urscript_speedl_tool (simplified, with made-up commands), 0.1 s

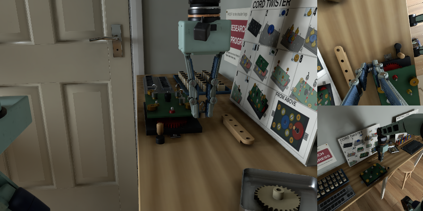R 90 192 588, 1 100 1, -100 1 -8, 17. Base. Camera 261, -1 30 95, 100 2 0

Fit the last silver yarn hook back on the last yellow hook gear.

speedl(in_tool([-0.076, 0.061, -0.130, 0.00, 0.00, 0.00]), a=5)
rq_move(255)
set_base([0.000, 0.000, 0.00])
